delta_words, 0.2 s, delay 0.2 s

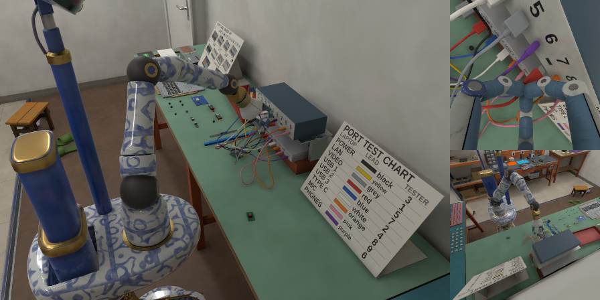R 142 741 1222, 59 79 18, 62 -30 -72, 0, tips 0 -8 133, 5 3 132, -7 6 134. Base. Camera 1722, -2 57 82, 100 3 0

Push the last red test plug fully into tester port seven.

R right 10 down 3 away 4 tipaway 1 open 9t500515488i483490485m519487481 B500500500
